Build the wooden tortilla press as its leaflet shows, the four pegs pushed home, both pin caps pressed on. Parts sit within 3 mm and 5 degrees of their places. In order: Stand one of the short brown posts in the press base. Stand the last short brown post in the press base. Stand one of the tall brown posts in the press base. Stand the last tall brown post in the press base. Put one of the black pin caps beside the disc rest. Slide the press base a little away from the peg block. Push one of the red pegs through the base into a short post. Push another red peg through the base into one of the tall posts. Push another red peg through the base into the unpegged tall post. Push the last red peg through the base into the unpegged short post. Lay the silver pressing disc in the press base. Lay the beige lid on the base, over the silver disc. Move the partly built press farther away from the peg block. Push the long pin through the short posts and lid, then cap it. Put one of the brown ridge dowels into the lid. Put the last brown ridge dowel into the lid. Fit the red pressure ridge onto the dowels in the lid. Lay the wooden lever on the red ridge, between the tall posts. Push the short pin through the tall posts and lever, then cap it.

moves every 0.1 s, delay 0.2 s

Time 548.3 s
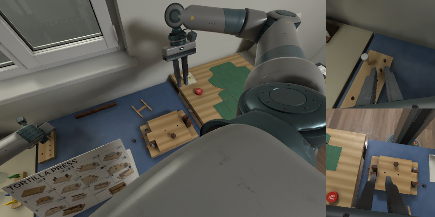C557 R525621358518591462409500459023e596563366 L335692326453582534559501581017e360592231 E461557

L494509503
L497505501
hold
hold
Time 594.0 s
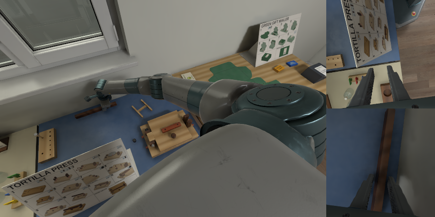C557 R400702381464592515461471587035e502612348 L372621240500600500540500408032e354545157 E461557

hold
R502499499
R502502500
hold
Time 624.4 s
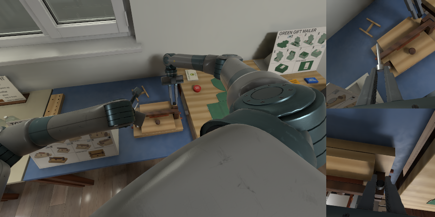C557 R520686376510577437599500516019e570601363 L471647332493587550595520477016e396599274 E461557

L553534496506490485500
L553533496506490485500
L553534496505490485500
L552534497505490485500
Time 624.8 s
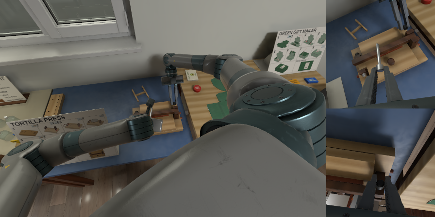C557 R520686376510577437599500516019e570601363 L490660331503583555600503491016e409616270 E461557

L552535498505490485500e539538479
L551534500506490485500e539534479
L549533503506490486500e540530479
L544530505505491487500e539526481
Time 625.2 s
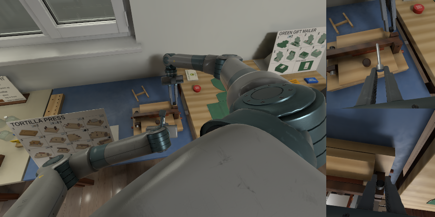C557 R520686376510577437599500516019e570601363 L509672331510579560599485504016e424630263 E461557

L538526507504492489500e535521484
L527519506503494492500e527514489
L518512505503496494500
L509506502
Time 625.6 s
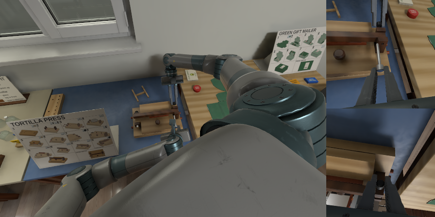C557 R520686376510577437599500516019e570601364 L524683333514574566594470513016e437638257 E461557

L503502500
hold
hold
hold
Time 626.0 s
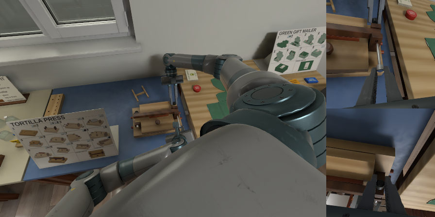C557 R520686376510577437599500516019e570601364 L528686334515572568593466515016e439639255 E461557

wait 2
L499499500
L499498501
L498498502
L498498502499500500500
L498499502
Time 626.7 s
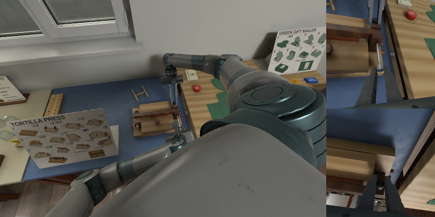C557 R520686376510577437599500516019e570601364 L527685335515572568593466515016e439639256 E461557

L499499503
L499499504
L499498505
L499498505
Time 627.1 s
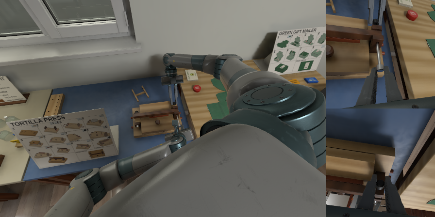C557 R520686376510577437599500516019e570601363 L527685336515573567593466515016e439639257 E461557

L499499505
L499499506
L499499506
L499499505
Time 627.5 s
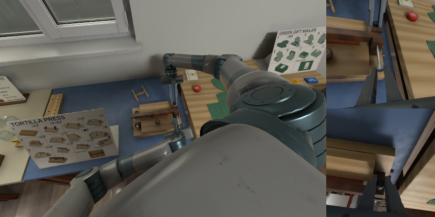C557 R520686376510577437599500516019e570601364 L526685338515573567593466515016e439638258 E461557

L499499505
L498499505
L498499506e499495506
L498499506e499495506
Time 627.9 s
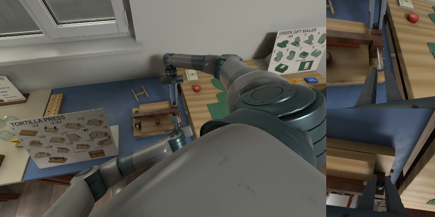C557 R520686376510577437599500516019e570601363 L526685341515573567593466515016e439637259 E461557

L499499505e500496506
L499499505
L499499505
L499499506
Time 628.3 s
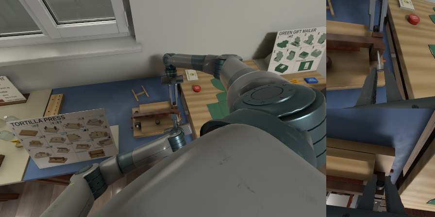C557 R520686376510577437599500516019e570601363 L526685343515573567593466515016e439636260 E461557

L499499505
L499499505
L499499505
L499499506
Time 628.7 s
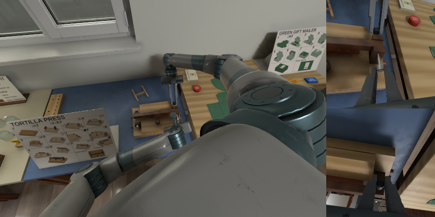C557 R520685376510577437599500516019e570601364 L525685346515573567593466515016e439635261 E461557

L499499506
L499499506
L499499506e500494507
L499499505e498492510
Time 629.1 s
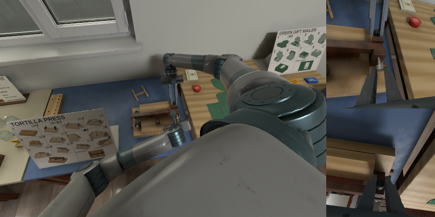C557 R520685376510577437599500516019e570601364 L525685348515573567593466515016e440635262 E461557

L498499505e498491510
L498499505e499493508
L499499505e499493507
L499499505e499492509
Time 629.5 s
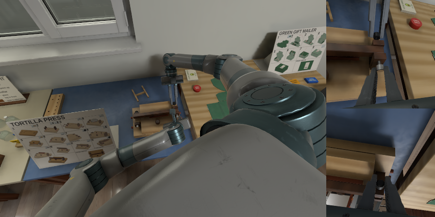C557 R520685376510577437599500516019e570601363 L525685350515573567593466515016e439632265 E461557

L499499504e499492509
L499499503
hold
L500499500
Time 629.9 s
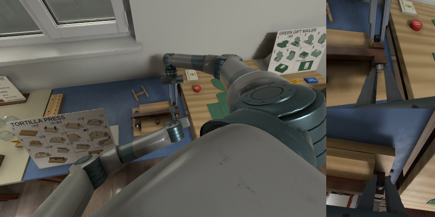C557 R520686376510577437599500516019e570601363 L524685352515573567593466515016e439630268 E461557

hold
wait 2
R499499498
R499500497
R499500496
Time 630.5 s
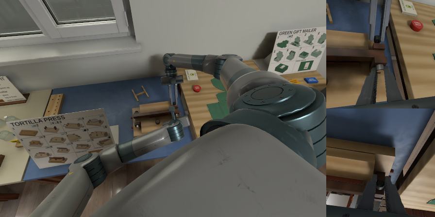C557 R520686376510577437599500516019e570601363 L524685353515573567593466515016e439630268 E461557

R500500495
R500499495
R501499495
R501499494
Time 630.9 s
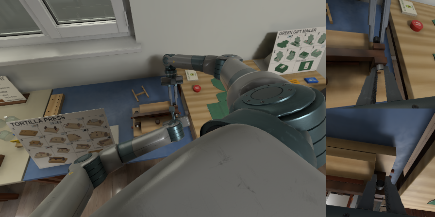C557 R520686375510577437599500516019e570601363 L524685353515573567593466515016e439630268 E461557

R501499493
R501499493
R501498494
R500499495
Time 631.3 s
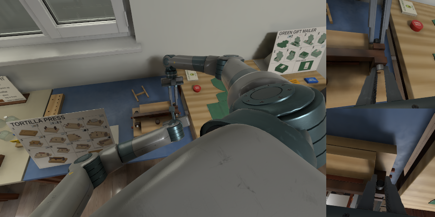C557 R520686373510577437599500516019e572601363 L524685353515573567593466515016e439630268 E461557

R500499496
hold
hold
hold
hold
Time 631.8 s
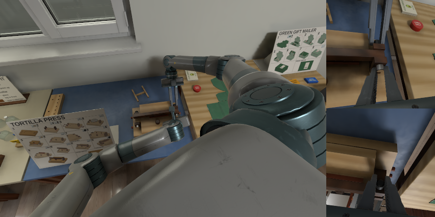C557 R520686372510577437599500516019e572601363 L524685353515573567593466516016e439630268 E461557

R500499497
L500499500
R500499496 L499499501
R500499495 L499499502
R500499494 L499498503
R501499493
R501499492 L499498505
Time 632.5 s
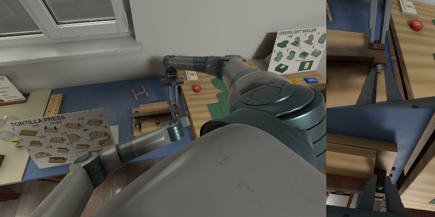C557 R520686372510578438599500516019e573601362 L524685353515573567593466516016e439630268 E461557

hold
hold
hold
R500500493 L498498504
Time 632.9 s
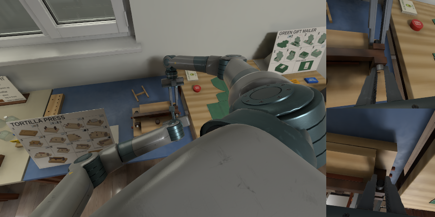C557 R520686372510578438599500516019e574601362 L524685353516573566593466516016e439630268 E461557

R500500495 L499498502
R500500497 L499498500
R500500499 L500499498
R499500500 L500499497
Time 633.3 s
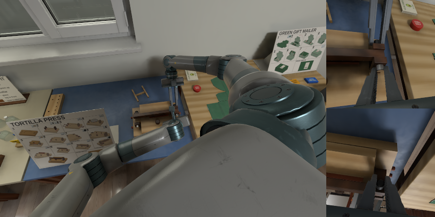C557 R520686372510578438599500516019e573601362 L524685353516573566593466516016e439630268 E461557

R499499501
hold
hold
hold
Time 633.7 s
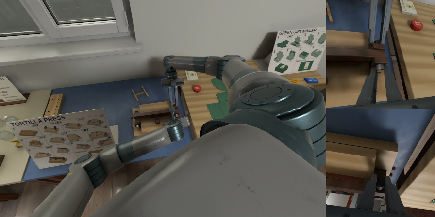C557 R520686372511577437599500516019e572601363 L524685353515573567593466516016e439630267 E461557

L501498496
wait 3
R500499500 L500498497
R500499499501500500510 L500498498501500500510
R500499499501500500509 L500498499
hold
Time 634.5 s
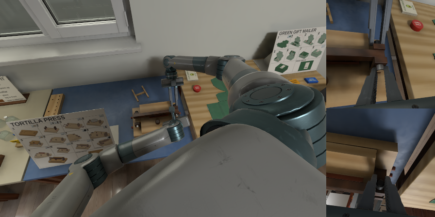C557 R520686372511577437599500516027e572601362 L524685353515573567593466515016e439630267 E461557

hold
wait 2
R499493500 L499495497
R499486503 L498490495
R499473507 L497481492e492494505
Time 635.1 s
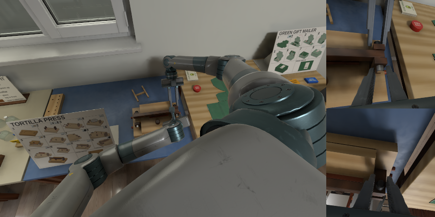C557 R520686372511577437599500516028e572601362 L524685353515572568593466515026e439630267 E461557

R501463510499500500500 L497472491
R504452511 L495463491499500500500
R507445512 L492456494e488486512
R510441511e514467510 L489450498e486482515
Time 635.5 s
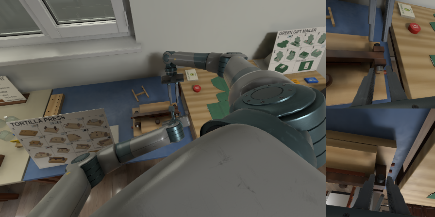C557 R520677375511577437599500516028e574596365 L523678350515572568593466515026e436628269 E461557

R511442510500500500532e514462511 L488447502500500500533e487479517
R510453507e511468509 L488448504e489479517
R508466505e506477506 L489452504e491479516
R504481502e500488504 L491463503
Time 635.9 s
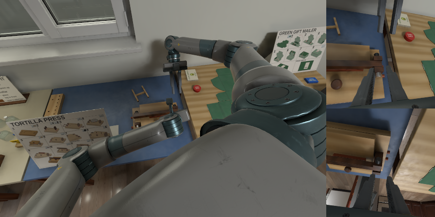C557 R524657379510577437599500516045e580583368 L520661350516573567593466515056e430622274 E461557

L494473502
L496485501
hold
hold
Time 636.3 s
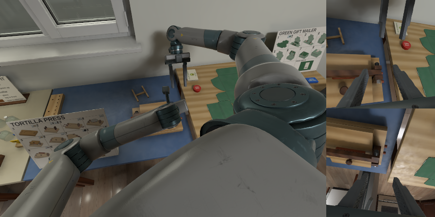C557 R525650381511577437599500516060e581580368 L517648352516573567593466516059e428617277 E461557

hold
R497497496501498499500 L493499495499500500500
R493496494502495498497e490496505 L484498490498500501500
R485495489504491495500e482490509 L469496483496501501500
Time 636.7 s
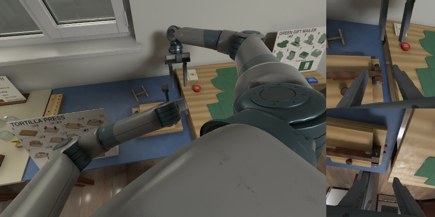C557 R525650380511577437599500517060e581580369 L516647351515573567593466516059e428617277 E461557

R479494485506487493494e474486512 L457495476494502501500
R473495480508484492500e469487512 L447494471492502501500
R471497477509483493497e466486512 L443494468492502501500
R471500474510482494500e462485512 L443493467492501502500
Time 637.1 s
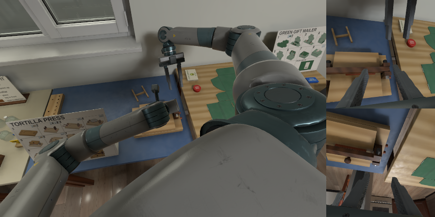C558 R518649376525579444595491530053e573576372 L502646344516577562593468516059e415616273 E461557

R472502472511482494496e462487510 L443493466492501502500
R473504470512482495500e460492508 L443491466492502502500
R474506470512482496497e458491507 L442492465492502502500
R476507470512482497500e459494505 L442491465492502503500
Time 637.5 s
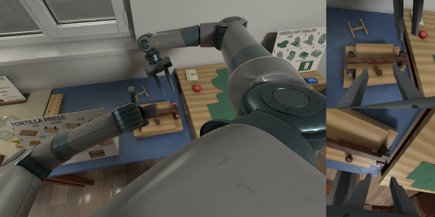C557 R508650367542583463585479548046e561571376 L482644333515583554594471517059e397612265 E461557

R479507470512482498497e459497503 L443492465492501503500
R483508470512482498500e459494502 L443491465492501503500
R487508472512482498496e457496500 L443491464492501502500
R491509474512482499500e460499498 L443490464493501502500
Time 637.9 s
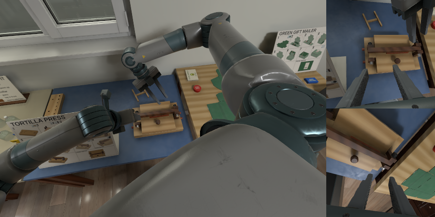C557 R501653357551585487571467562040e547569378 L462641321513588546595476518059e380605254 E461557

R494509475512482499500e462500497 L443491464493501502500
R499510478511481500500e466501496 L443490464493501503500
R502510481510481500500e467498496 L444490464492501503500
R507511485508480500500e471496496 L444490464492500503500
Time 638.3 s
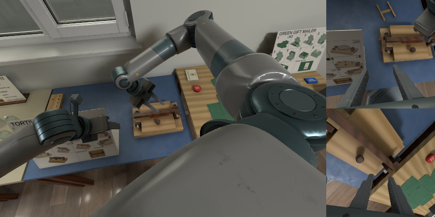C557 R499657348553584512555456571036e533569377 L442638309512592538596480518059e365597239 E461557

R511512489507479501500e478499496 L445490464492500503500
R515514494505479502500e492503498 L444490463493500503500
R518516498503479503500 L445490463493500503500
R519517503500479505500 L445489463493500502500
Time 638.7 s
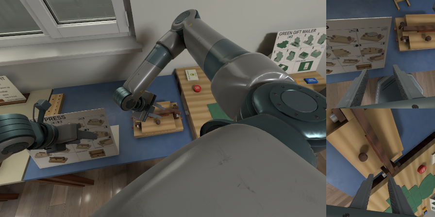C557 R502661344546583532536449578036e526569376 L422635297509595530597485519059e355587221 E461557

R520517506497480506500e536508504 L446489463492499502500
R519517511494480507500e547502505 L445489463492499503500
R517517513492481507500e557497506 L446489463492499503500
R514516515490482508500e564494503 L446489463493499503500
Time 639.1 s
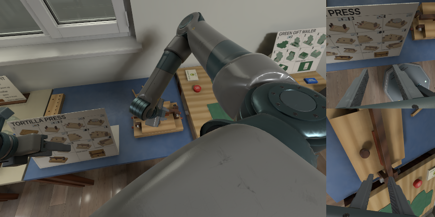C557 R508668347531586540518453586036e536571377 L402631284506598521597489521059e349577201 E461557

R510514516489483508500e571496499 L446489462493498502500
R505512516487485509500e571494495 L446489461493498502500
R501509516486486509500e563487494 L446489461493498502500
R496506516484487508500e549482494 L446489461493498503500
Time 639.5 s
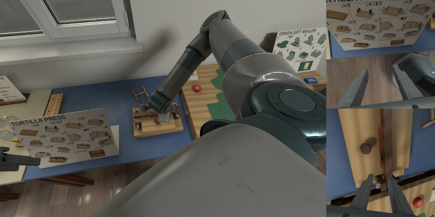C557 R512673352515593533503466594036e559569377 L382627271504599513597493523059e348569183 E461557

R491504514483488507500 L447489461493497503500
R486500512482490505500 L449489462493497502500
R484497509483492504500 L453490464494497501500
R485495507486494503500 L463492471496498501500
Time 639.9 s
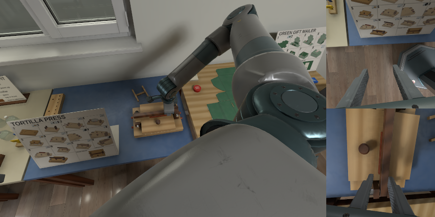C557 R509675358503599514491486599036e573563376 L362623257501600505596498527059e350563170 E461557

R488495504490496502500 L474494479497499501500
R493497501 L487496488
R497498500
hold
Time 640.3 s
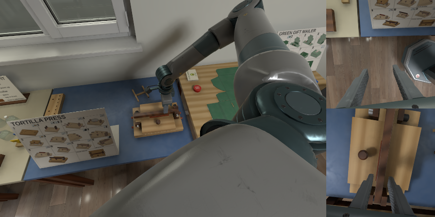C557 R505674360500600500485500599036e573559376 L352621249501600501596499528059e352560163 E461557

hold
hold
hold
hold
R502500500 L502499500
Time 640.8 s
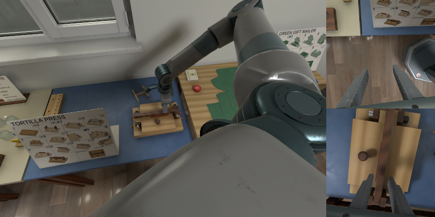C557 R504674360500600500485500599036e573559376 L351621249500600500596500528059e352560163 E461557

hold
R502500500
L502499500
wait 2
R501502499
